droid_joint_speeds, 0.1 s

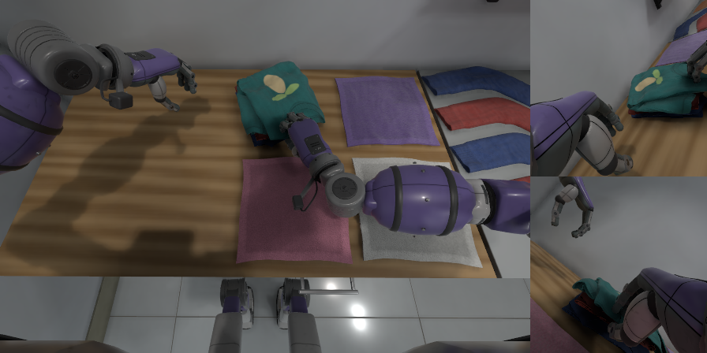R joints 70 48 -96 118 -49 -56 105, 472 -55 806, 62 25 -74, 69 28 67, 17, tips 16 33 123, 21 63 125, 4 66 125, -13 64 121. L joints 58 57 -34 117 56 -56 11, 516 186 893, 14 -9 -99, -83 53 -17, 40, tips 15 -19 125, 21 -74 126, 4 -74 126, -13 -75 122. Torso joints 405. Base. Head 0 66. Camera 155 0 1262, 41 0 -91, 0 -100 0

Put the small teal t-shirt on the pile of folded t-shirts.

[0.00, 0.00, 0.00, 0.00, 0.00, 0.00, 0.00, 0.99, 0.009, 0.055, -0.017, -0.005, -0.032, -0.011, 0.002, -0.018, -0.010, 0.000, 0.000, 0.000, 0.00, 0.00, 0.00, 0.00, 0.00, 0.00, 0.00, 0.58, 0.000, 0.000, 0.000, 0.000, 0.000, 0.000, 0.000, 0.000, 0.000, 0.000, 0.000, 0.000, 0.000, 0.000, 0.000, 0.00, 0.00, 0.00]
